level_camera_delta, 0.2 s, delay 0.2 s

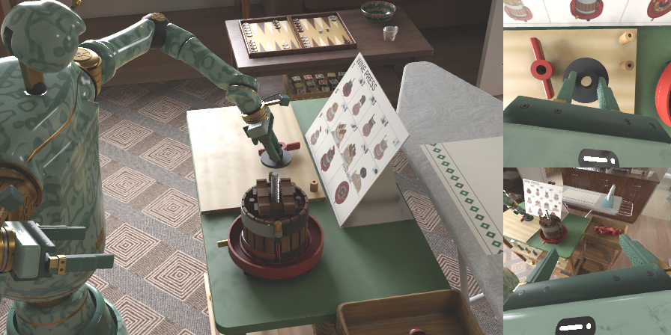R -263 721 780, 82 38 43, 54 -26 -80, 110. L 38 1093 1541, 40 91 -5, -11 0 -99, 37. Base. Camera 1172, -2 60 80, 100 3 0

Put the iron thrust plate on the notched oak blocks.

R499500500 L498436446500506500490
